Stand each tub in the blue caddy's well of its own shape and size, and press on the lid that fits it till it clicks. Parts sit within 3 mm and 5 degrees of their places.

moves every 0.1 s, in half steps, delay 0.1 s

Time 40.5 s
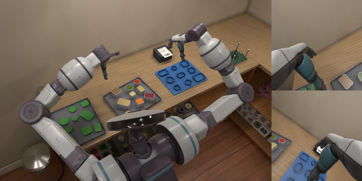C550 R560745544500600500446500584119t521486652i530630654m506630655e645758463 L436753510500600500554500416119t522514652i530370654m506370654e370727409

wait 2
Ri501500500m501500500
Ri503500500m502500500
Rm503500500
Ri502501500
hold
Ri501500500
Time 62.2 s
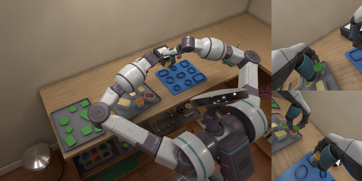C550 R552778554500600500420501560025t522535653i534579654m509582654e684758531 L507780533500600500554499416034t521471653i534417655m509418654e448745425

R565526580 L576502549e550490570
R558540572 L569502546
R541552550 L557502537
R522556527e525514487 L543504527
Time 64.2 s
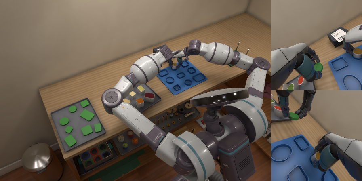C550 R566801572501600502420499560026t522534653i534579654m509582654e697766525 L527783546500600500554500416034t522472653i534417655m509418654e460745441

hold
Rt500517496i499493498m500490497
Rt500506499i500497499m500496499
Rt500500499i500500499m499500500
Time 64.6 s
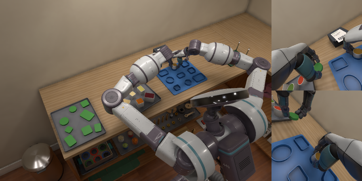C550 R566801572500600502420499560026t522534653i534579654m509582655e697766525 L527783546500600500554500416034t522472653i534417655m509418654e460745441

R500500500t500500499i500501500m500501500
Rt500500499
Rt500499500i500501500m500501499
Rt500498500i499503500m500503499 Lt500493499
R500498500t500494501i499508500m500506500
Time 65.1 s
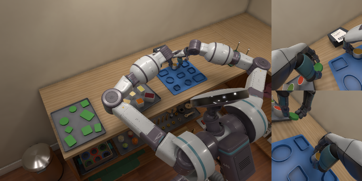C550 R566801572501600502420499560031t522532652i535581654m508584654e697766525 L527783546500600500554500416034t522472653i534417655m509418654e460745441

R500496500m500505500
R500484500t500497500
R500466500t500499500
R500438500
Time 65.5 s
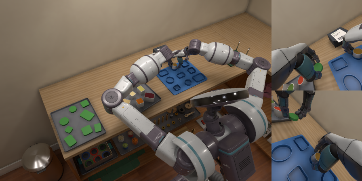C550 R566799572500600502420499560042t521527653i534589654m509590654e696765525 L527783546500600500554500416034t521472653i534417654m509418654e460745441

R503416501m501499500e487470509 L503500501
R509402504499502498500e494462506 L514500508
R521400508 L531502518
R539406516498502501500 L554504537e546492546
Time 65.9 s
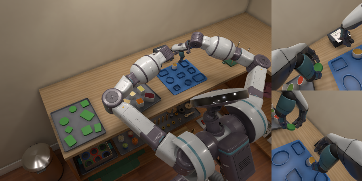C550 R568780572501600502421500561042t521526653i534589654m509589654e695758526 L529783547501600500554500416034t521472653i534417654m509418654e463745444

R554418522498504501500 L575506552e566492562
R575436528 L590508559e576496568
R589456531 L592508560e583498568
R595476534500502500500 L591508558e585498562
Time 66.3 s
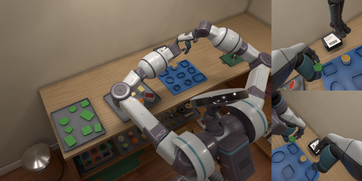C550 R579765576500600501422500562042t521526653i534589654m509589654e699755524 L543785557501600499554499416034t521472653i534417654m509418654e474744454

R598492535499504498500 L589506557e586496557
R598500535 L576506549
R592500534498502501500 L561506540
R579500528 L540510526e543496523
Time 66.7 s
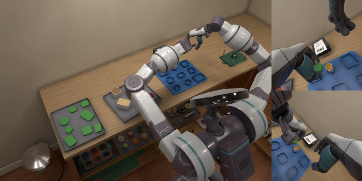C550 R602762585501600500423500564042t521526653i534589654m509589654e713755515 L563786569500600499554499416034t521472653i534417654m509418654e495744468

R561500521500502500500 L521510515e524488511
R534508512 L509510506e508482502
R512516504 L501512502e502484499
R500514500 L498508501
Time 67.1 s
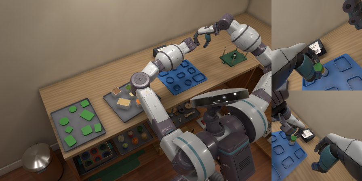C550 R613763589500600500424500564042t521526653i534589654m509589654e717755511 L568789572500600500554500416034t521472653i534417654m509418654e498741470

L497502499
hold
hold
hold
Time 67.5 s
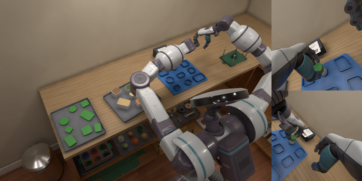C550 R613765588500600500424500565042t521526653i534589654m509589654e717755511 L567789572500600500554500416034t521472653i534417654m509418654e498741469

hold
L502514499
L503528498498502501500
L502534499
L501528502
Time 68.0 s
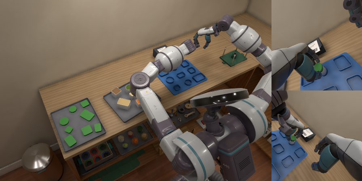C550 R613765588500600500424500565042t521526653i534589654m509589654e717755511 L568793572500600499554499416034t521472653i534417654m509418654e498744470

L500522500
L502518499
L502512499
hold
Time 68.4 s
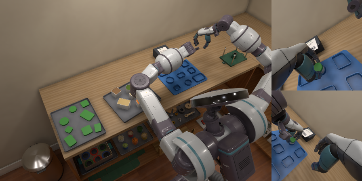C550 R613765588500600500424500565042t521526653i534589654m509589654e717755511 L568797572500600499554499416034t521472653i534417654m509418654e497745470

L500508500
hold
Lt502490498i499506499m499504499
Lt503481496i498510498m499508497
L500510500t504471492i498515496m499513495e500498500
L500512500t504468491i498517496m499514495
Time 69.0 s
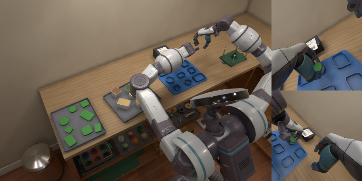C550 R613765588500600500424500565042t521526653i534589654m509589654e717755511 L568797572500600499554500416032t521471653i534418654m509419653e497745470

L500514500
L500518500
L500522500i497517495
L500524500
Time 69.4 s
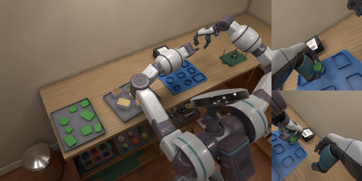C550 R613764588500600500424500565042t521526653i534589654m509589654e717755511 L568798572500600500554500416031t521470653i534418655m508419653e497746470

L500526500
hold
hold
hold
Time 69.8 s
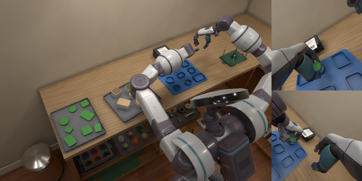C550 R613764588500600500424500565042t521526653i534589654m509589654e717755511 L568799572500600500554500416031t521470653i534418655m508419653e497746470

hold
L500518500
L500520500
L500524500
L500528500
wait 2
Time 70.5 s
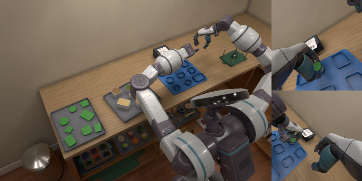C550 R613764588500600500424500565042t521526653i534589654m509589654e717755511 L568800572500600500554500416031t522470653i534418655m508419653e497748470

Lt502474492i498514496
hold
Lt501479494i498511497m500509497
Lt500493498i499504499m500503499
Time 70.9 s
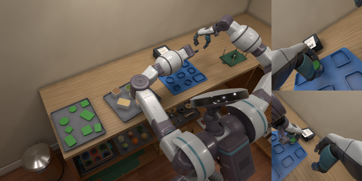C550 R613764588500600500424500565042t521526653i534589654m509589654e717755511 L568802572500600499554500416025t522466653i534420655m508421653e497748470

L500502500t500500499i499500500m500500499
Lt501500500i500499500m500499500
L500500500t501500500
Li500499500m500499500
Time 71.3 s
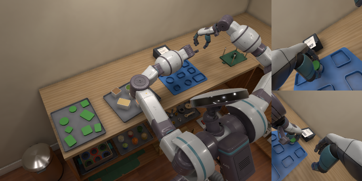C550 R613765589500600500424500565042t521526653i534589654m509589654e717755511 L568802572500600499554499416030t522469653i534418655m508420653e497748470

Lt500501500i500497500m500497500
Lt499506500i500491500m500492501
Lt499508500i500491499m501490501
Lt499505500i500494500m501493501
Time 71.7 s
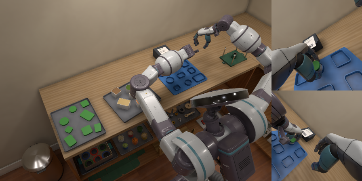C550 R613765589500600500424500565042t521526653i534589654m509589654e717755511 L568802572500600499554499416042t522474653i534411655m508412654e497748470

Lt500501500i500499500
R497500499t500498500i500502500m500503500 L500498500t500501500i500499500m501498500
R490500495t500496500i500504500m500505500 L500484500t500504500i500496500m500495500
R480502491500498500500i500504500 L498462501t500505500i500495500m500495500e501476497
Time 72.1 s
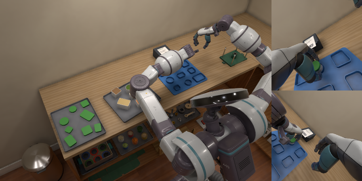C550 R612765588500600500424500565046t521525653i534591654m510592654e717755511 L568801572500600499554499416049t521477653i534408654m509407654e497747470

R470502486 L491434496500496500500e498460494
R462502481500498500500 L478418488500490500500e495454492
R452502476500498500500 L450426473500484500500e469460477
R444504472500496500500 L422448459500480500500e448470467
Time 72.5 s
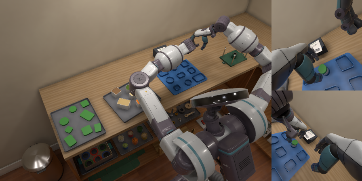C550 R604765584500600500423500563051t521523653i534594654m510594654e714755514 L563786569500600499559500419056t521480653i534404655m509404654e494739467

R436504470 L406470453499478498500e433484458
R433504469500496500500 L400486450499478498500e432492456
R433506469500496500500 L398496448498480501500e432494453
R436504470500496500500e466496524 L400498447498480501500e431500447
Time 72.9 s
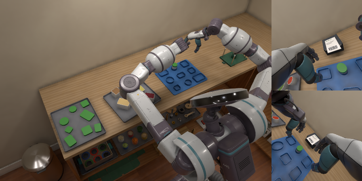C550 R590766578500600500421500561051t521523653i534594654m510594654e707756519 L542781559500600500571500430056t521480653i534404655m509404654e479736457

R435506468e461496525 L400502447498478501500e436504451
R435502468500496500500e463496524 L398500448498478501500e441498448
R435508468e461500525 L398504448497478499500e442500442
R436506470500496500500e458500524 L398502448497478499500e442504442
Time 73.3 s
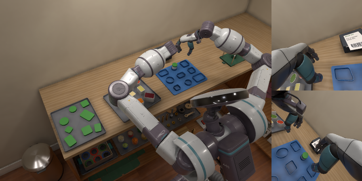C550 R576767571501600500419501559051t521523653i534594654m510594654e699755524 L521782548501600500581500442056t521480653i534404655m509404654e465736445

R435506468500496500500e458500524 L400500447498480501500e448504441
R435506468500496500500e456500523 L401500449498480501500e448506441
R435506468e451500524 L401500449498478501500e452482436
R436508470500496500500e455498522 L401502449498478501500e457466433
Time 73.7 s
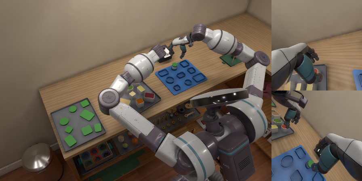C550 R562768564501600500418501557051t521523653i534594654m510594654e689755529 L499782537501600500589499455056t521480653i534404655m509404654e454736432

R436508470 L401498449500478500500e459480431
R435506468498496501500 L400500447500480500500e461498435
R435508468501496502500 L398500448498480501500e464500435
R436512470500496500500 L398504448498478501500e466504436
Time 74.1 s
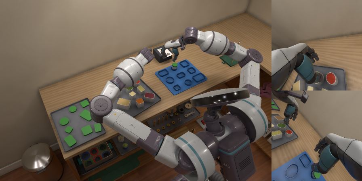C550 R548770557501600500416501555051t521523653i534594654m510594654e678754533 L477782525501600500595499470056t521480653i534404655m509404654e446734417

R436508470500496500500 L401498449500478500500
R435510468500496500500 L403500448498480501500
R435506468e446494513 L400498447498480501500e477504441
R435510468501496502500 L400502447500478500500e478504443
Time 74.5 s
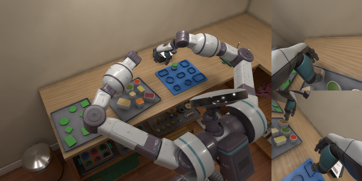C550 R534772550501600500415501553051t521523653i534594654m510594654e666755537 L456782514501600500599499485056t521480653i534404655m509404654e439736403

R436510470501496502500 L401500449500478500500e481502444
R437516469500496500500 L401502449498478501500
R436516470 L401500449498480501500
R436514470500496500500 L400500447500480500500e486508448
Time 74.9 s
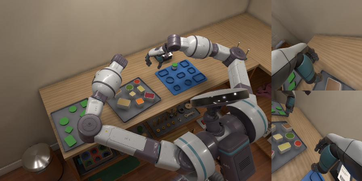C550 R521775544501600500414500551051t521523653i534594654m510594654e653755539 L435782503501600500600499501056t521480653i534404655m509404654e435737391

R437516469 L400500447501478502500e489502453
R437516469501496502500 L400498447499478503500e491502456
R437518469 L403500448498480501500e492504462
R438522470500496500500 L401504449500480500500e492508462
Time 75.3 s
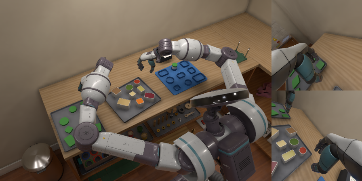C550 R507778537501600500412500548051t521523653i534594654m510594654e640756540 L413781492501600500599499517056t521480653i534404655m509404654e433738381

R441526474500496500500 L401510449501478502500e493512467
R446528475 L403518448499478503500e494512473
R456530479499498503500 L412536452499480503500e493518478
R468532483 L425552460499482503500e495524482
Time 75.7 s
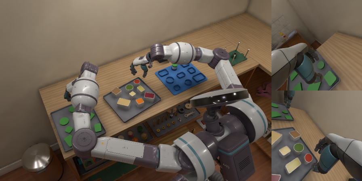C550 R495784531501600500411501546051t521523653i534594654m510594654e629758540 L393786481501600500595499532056t521480653i534404655m509404654e432741375

R482534490 L449564476501486502500e496524493
R492532495 L474564488500492500500
R498522501 L490548495
R500512500 L499532498499500503500
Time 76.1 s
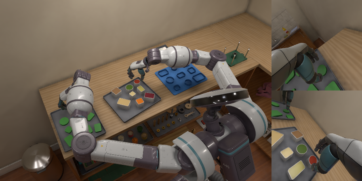C550 R493791530500600500411500546051t521523653i534594654m510594654e627762540 L385798477502600500592499539056t521480653i534404655m509404654e431746374

R500506500 L502514499
R502502499
hold
hold
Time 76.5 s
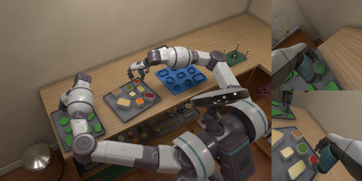C550 R493791530500600500411500546051t521523653i534594654m510594654e628762540 L385800477500600500592500539056t521480653i534404655m509404654e431747374

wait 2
R500510500502498499500 L501510502
R501522497 L504522502
R501536497 L502530503
R500540500e503514501 L501530502
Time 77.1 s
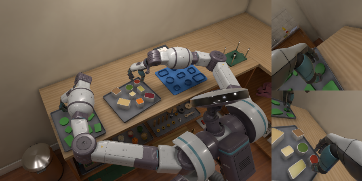C550 R493794530500600501411500545051t521523653i534594654m510594654e628764539 L386803477500600500592500539056t521480653i534404655m509404654e431749374

R500534500 L500524500e499504503
R500524500 L499518498
R500510500500500500500 L500510500
hold
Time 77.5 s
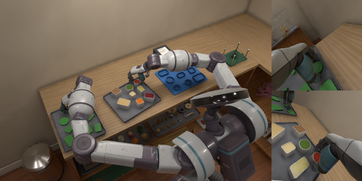C550 R493800530500600501411500545051t521523653i534594654m510594654e629765539 L385807478500600500592500539056t521481653i534404654m509404654e431749374

R497502499 L500510500499502498500i499499500
hold
L500510500499500498500t500500501
Rt500503500i500499500m500499500 Lt500498501i500501501m500501501
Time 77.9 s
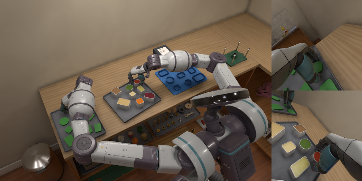C550 R493801530501600501411500545051t521523653i534594654m510594654e628766539 L386807478500600500593500538056t522480653i534404654m509404654e431749374

Rt500506500i500495500m500495500 Lt500495500i500505500m500505500
Rt500509500i500492500m500492500 Lt500492500i500509500m500508500
Rt500511500i500490500m500490500 Lt500488500i500512500m500511500
Rt500498500i500490500m500497500 Lt500488500i500513500m500511500
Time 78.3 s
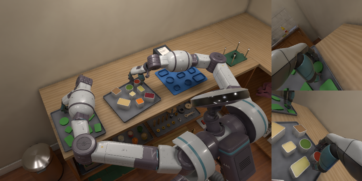C550 R493801530501600501411500545038t521529653i534587655m510588655e628766539 L386807478500600500592500538047t522477654i534408655m509411655e431749374

Rt500505499i500498500m499497499 Lt500495500i500509500m501500500
Rt502520495i499494498m499492497 Lt500495499i499500499m500501499
Rt503528493i498493497m499490496 Lt500494498
Rt503525493i498491497 Lt500491498i499503499m500505499
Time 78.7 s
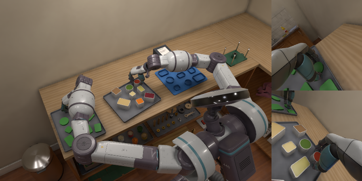C550 R493801530501600501411500545036t521530653i534586655m509587654e628766539 L386807478500600500592499538045t521476654i534410655m509412655e431749374

Rt502525493i498488497m500487496
Rt502524494i499487497
hold
hold
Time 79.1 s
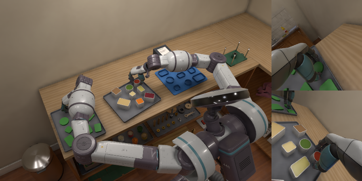C550 R493801530501600501411500545036t522530653i534586654m509587654e628766539 L386807478500600500592500538044t521476653i534411655m509412655e431749374

L499510498
R498498501 L499508498
R498486501 L497494499
R498470501 L500476500
R500444500 L506444501500506500500
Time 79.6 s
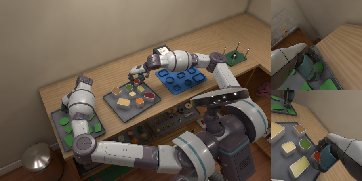C550 R493799530501600500411500545036t521530653i534585654m509587654e628765540 L385806478501600500592500538043t522476653i534411655m509413655e431749374

R507424500t502526493 L514418503500514500500e501468487
R536426501500498500500t502530491i498486496m499485495e524464504 L533408507500520500500e502462489
R568446502500496500500t503533490i498484496m499483495e562472504 L555416515500522500500e504468491
R589464505500494500500t503534489i497483496m499483494e584484501 L577434524500524500500e505474497
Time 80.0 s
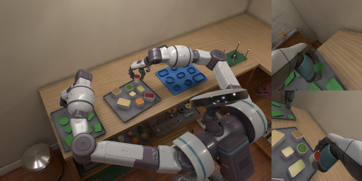C550 R497785530501600501410500545035t521530653i534585654m509587654e634758540 L390789479500600500596500528043t522476653i534411655m509413655e431742371

R599484506e594500499 L593458526499524498500e503482501
R600494508497496499500e598504494 L599478529499524498500e504490507
R599498506497494499500e602504489 L602492530499524498500e502494511
R599500503499494498500 L602498530499524498500e502494515
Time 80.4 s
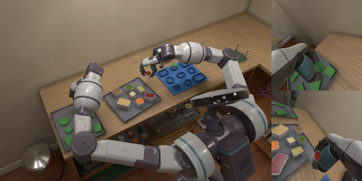C550 R518781531500600501409500541035t521531653i533585655m509587655e655758539 L410781485500600500600500510043t522476653i534411655m509413655e432739372

R602500504499494498500 L604500529501522497500e503494519
R600500505499494498500 L604500529501522497500e504492526
R600500505 L605498531499524498500
R600502505499496498500 L605500531499524498500
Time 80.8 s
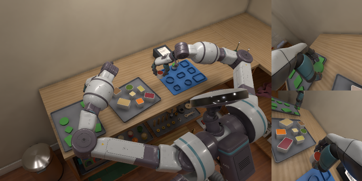C550 R537781532500600501407500538035t521531653i533585655m509587655e671759536 L430781490500600500600500495043t522476653i534411655m509413655e432738376

R600500505499494498500 L604500529501524497500e506496536
R600502505497494499500 L604502529501524497500e509492540
R600502505497494499500 L604500529500524500500e509488540
R600506505 L602500530500524500500e512490549
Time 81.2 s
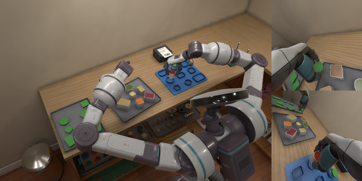C550 R561782533500600501406500534035t521531653i533585655m509587655e699760524 L455781497500600500597500475043t522476653i534411655m509413655e434736386

R599508506500496500500 L602498530501524497500e514488548
R593518505500494500500 L601502528501522497500e514490548
R583526504 L597502526499520498500e516492551
R556534502499498498500e554496451 L582496524500516500500e519490549
